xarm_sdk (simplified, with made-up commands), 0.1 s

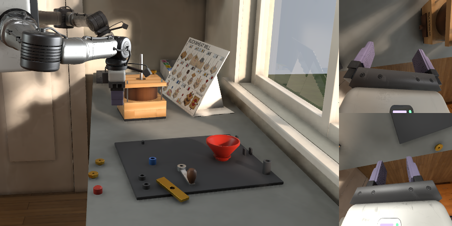R 329 -400 158, 0 1 -100, -25 -97 -1, 50. L 467 165 200, 45 -23 -87, -45 -89 0, 94. Base. Camera -18 -1810 563, 34 89 -30, 94 -35 2
right.set_servo_cartesian([329.2, -400.0, 157.6, -179.6, -0.1, -14.3])
right.set_gripper_position(449)
left.set_servo_cartesian([466.7, 164.8, 200.2, 179.9, -30.1, -26.5])
left.set_gripper_position(850)
base.move(0.0, 0.0, 0.0)

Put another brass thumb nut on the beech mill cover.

right.set_servo_cartesian([303.9, -445.4, 146.6, -179.6, -0.1, -13.8])
left.set_servo_cartesian([466.8, 165.0, 200.1, 179.9, -30.1, -26.6])
base.move(0.1, 0.0, 0.0)
